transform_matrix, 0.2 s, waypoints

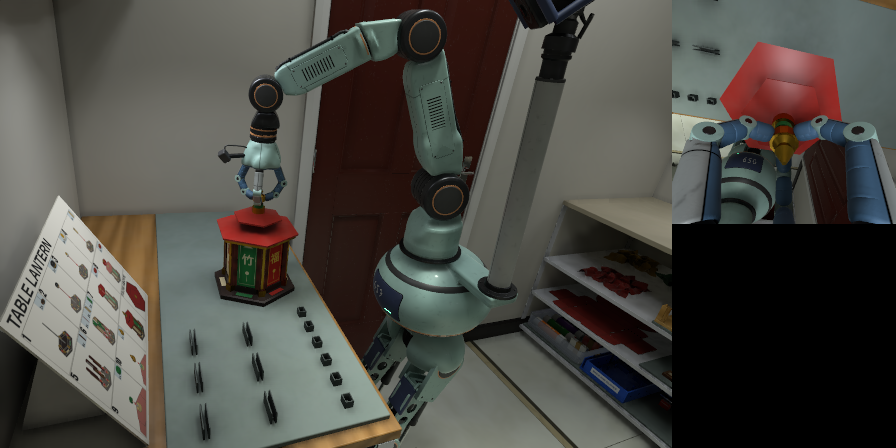R 428 -101 243, 1 0 -100, -33 -94 0, 24, tips 0 -20 131, 17 10 132, -17 10 132. Base. Camera 664 823 626, -40 -82 -40, -92 38 13
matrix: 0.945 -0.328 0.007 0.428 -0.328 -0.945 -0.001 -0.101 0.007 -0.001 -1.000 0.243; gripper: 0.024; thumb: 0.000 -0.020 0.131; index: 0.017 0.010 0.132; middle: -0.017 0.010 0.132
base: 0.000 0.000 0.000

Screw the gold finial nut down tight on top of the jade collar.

matrix: 0.686 -0.727 0.014 0.429 -0.727 -0.686 -0.001 -0.101 0.010 -0.009 -1.000 0.244; gripper: 0.009; thumb: 0.000 -0.014 0.128; index: 0.008 0.003 0.126; middle: -0.006 0.003 0.125
